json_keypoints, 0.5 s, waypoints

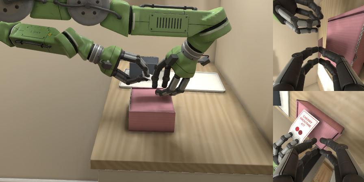R 525 -180 132, -28 52 -81, 13 -81 -57, 6, tips 18 -11 146, 18 11 146, -18 11 146, -18 -11 146. L 508 -78 143, 87 -32 -38, -35 13 -93, 0, tips 19 5 146, 18 -6 147, -18 -4 146, -18 7 146. Base. Camera 119 -1111 481, 31 89 -34, 95 -32 3
{"right": {"points": [558.6, -242.2, 229.2, 523.6, -169.2, 139.6, 527.0, -190.4, 124.8], "thumb": [18.4, -11.1, 146.3], "index": [18.4, 11.1, 146.1], "middle": [-18.4, 11.0, 146.5], "ring": [-18.4, -10.6, 146.3]}, "left": {"points": [403.3, -40.5, 187.9, 504.3, -77.1, 133.5, 511.3, -79.7, 152.1], "thumb": [18.6, 4.7, 146.4], "index": [18.4, -6.4, 146.5], "middle": [-18.4, -4.3, 146.3], "ring": [-18.4, 6.9, 145.6]}, "base": [0.0, 0.0, 0.000]}

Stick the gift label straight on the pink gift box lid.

{"right": {"points": [554.3, -245.6, 228.4, 519.8, -172.2, 139.0, 523.0, -193.7, 124.0], "thumb": [18.4, -11.2, 146.1], "index": [18.4, 11.4, 146.2], "middle": [-18.4, 11.4, 146.6], "ring": [-18.4, -10.9, 146.4]}, "left": {"points": [401.8, -43.0, 174.2, 500.1, -78.5, 114.5, 508.0, -81.4, 132.6], "thumb": [18.6, -7.2, 140.2], "index": [18.4, 10.6, 138.5], "middle": [-18.4, 12.2, 137.1], "ring": [-18.4, -8.0, 138.4]}, "base": [-0.1, -0.4, 0.000]}
